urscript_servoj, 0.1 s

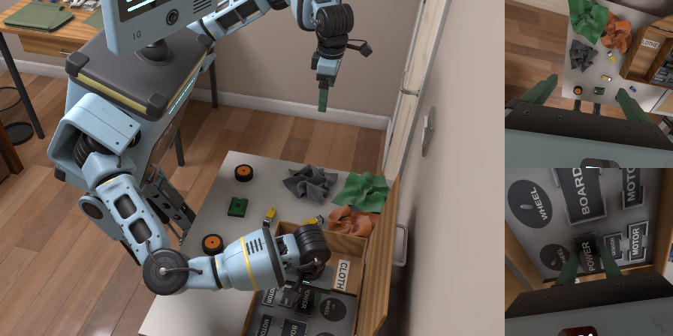R joints 79 38 -49 79 60 -101 118, 576 -318 83, 0 0 -100, -100 0 0, 41. L joints 147 21 -105 80 -60 94 -125, 522 110 385, 0 0 -100, 0 -100 0, 110. Torso joints 435. Base. Camera 643 -932 1096, -22 69 -69, 96 29 -2
servoj([1.3752, 0.6590, -0.8505, 1.3730, 1.0389, -1.7564, 2.0555]) # right
rq_move(160) # right
servoj([2.5582, 0.3743, -1.8341, 1.3961, -1.0393, 1.6348, -2.1743]) # left
rq_move(0) # left
set_torso([0.435])
set_base([0.000, 0.000, 0.0000])

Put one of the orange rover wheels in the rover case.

servoj([1.4026, 0.6611, -0.8387, 1.3930, 1.0546, -1.8046, 2.0645]) # right
